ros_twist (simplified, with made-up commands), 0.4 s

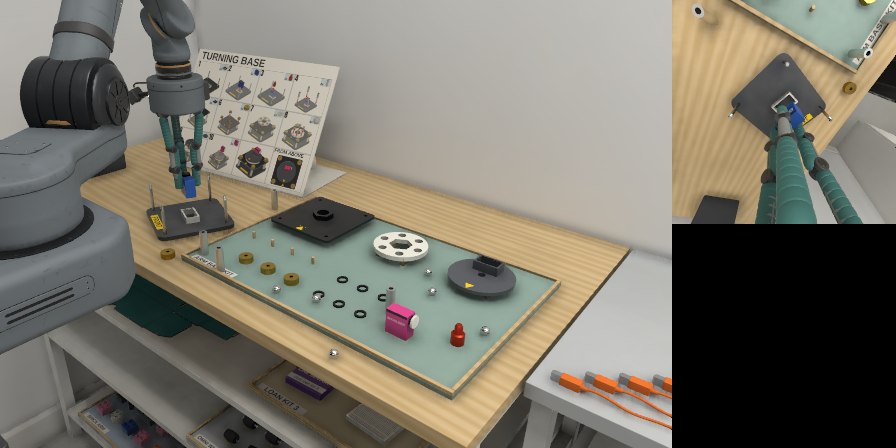R 474 272 894, 0 -1 -100, -38 -93 1, 24. Camera -171 -648 1319, 69 58 -43, 64 -77 1

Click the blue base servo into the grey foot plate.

twist: {linear: {x: -0.001, y: 0.009, z: -0.055}, angular: {x: 0.00, y: 0.00, z: -0.06}}
gripper: {position: 0.000}
